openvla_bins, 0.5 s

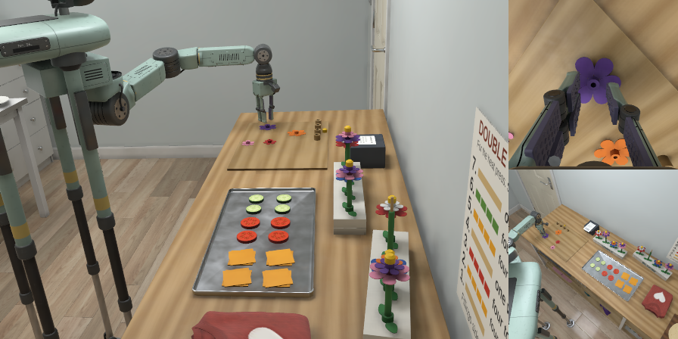R 49 -211 2034, 7 92 39, 83 -27 49, 29. Base. Camera 1479, -7 -91 -40

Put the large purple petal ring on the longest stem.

130 137 130 130 128 127 62 128 128 128
